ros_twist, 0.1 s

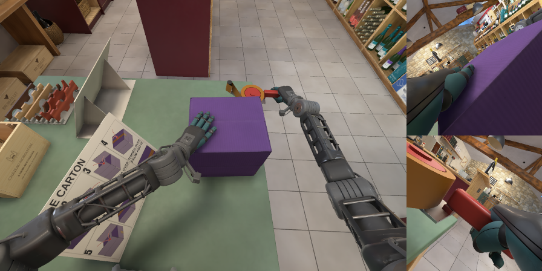R 648 -632 73, 42 -13 -90, 86 -26 43, 0, tips 31 77 88, 22 99 126, 6 39 79, -7 21 74. L 524 -159 183, 26 -31 -92, -59 70 -40, 28, tips 52 -105 74, 27 -143 97, 4 -154 102, -18 -145 97. Base. Head -25 58. Camera 223 -29 755, 48 -22 -85, -42 -91 0

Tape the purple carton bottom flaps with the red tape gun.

right_twist: {linear: {x: 0.001, y: -0.024, z: 0.080}, angular: {x: -0.08, y: 0.04, z: 0.09}}
right_gripper: {position: 0.000}
right_thumb: {thumb_x: 0.000, thumb_y: 0.000, thumb_z: 0.000}
right_index: {index_x: 0.000, index_y: 0.000, index_z: 0.000}
right_middle: {middle_x: 0.000, middle_y: 0.000, middle_z: 0.000}
right_ring: {ring_x: 0.000, ring_y: 0.000, ring_z: 0.000}
left_twist: {linear: {x: 0.000, y: 0.000, z: 0.000}, angular: {x: 0.00, y: 0.00, z: 0.00}}
left_gripper: {position: 0.014}
left_thumb: {thumb_x: 0.000, thumb_y: 0.000, thumb_z: 0.000}
left_index: {index_x: 0.000, index_y: 0.000, index_z: 0.000}
left_middle: {middle_x: 0.000, middle_y: 0.000, middle_z: 0.000}
left_ring: {ring_x: -0.006, ring_y: 0.010, ring_z: 0.007}
cmd_vel: {linear: {x: 0.000, y: 0.000}, angular: {z: 0.00}}
head: {pan: 0.00, tilt: 0.00}
